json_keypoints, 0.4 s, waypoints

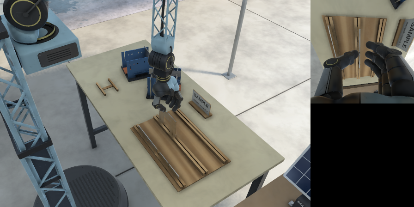R 498 -229 1020, 14 -1 -99, 99 -7 14, 18, tips 0 -22 175, 30 18 178, 0 19 178, -30 19 177. Camera -106 -1020 1940, 41 61 -67, 83 -56 0
{"arm": {"points": [481.5, -228.5, 1138.9, 479.2, -227.9, 1017.4, 516.5, -230.3, 1022.6], "thumb": [0.0, -22.1, 175.3], "index": [30.3, 18.3, 178.0], "middle": [0.0, 18.8, 177.6], "ring": [-30.3, 18.5, 177.5]}}

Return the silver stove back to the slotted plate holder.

{"arm": {"points": [543.6, -88.7, 1188.6, 535.3, -87.4, 1066.8, 579.6, -92.0, 1072.0], "thumb": [0.0, -24.7, 175.5], "index": [30.3, 22.8, 178.0], "middle": [0.0, 22.5, 177.6], "ring": [-30.3, 23.4, 177.6]}}
